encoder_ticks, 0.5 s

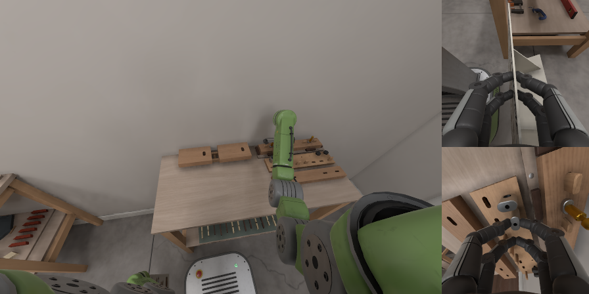R joints 19 20 32 64 100 154 106, 535 -423 918, -8 -23 -97, 95 -30 -1, 9, tips 18 -12 145, 18 13 145, -18 5 145, -18 -4 146. L joints 66 -7 -3 50 112 80 26, -34 345 522, -70 3 -71, 6 100 -2, 0, tips 19 3 145, 18 -9 145, -18 -8 145, -18 4 145. Torso joints 710. Base. Camera 110 -14 1554, 65 -11 -75, -17 -98 0
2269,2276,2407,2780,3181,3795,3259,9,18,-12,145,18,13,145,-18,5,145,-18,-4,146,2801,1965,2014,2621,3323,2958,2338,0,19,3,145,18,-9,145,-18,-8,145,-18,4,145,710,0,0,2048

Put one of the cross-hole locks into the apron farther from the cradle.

2262,2262,2462,2752,3151,3811,3225,0,18,15,130,18,-25,121,-18,-31,118,-18,33,117,2800,1964,2012,2625,3323,2959,2338,0,19,-23,128,18,29,116,-19,29,118,-19,-27,124,710,0,0,2048
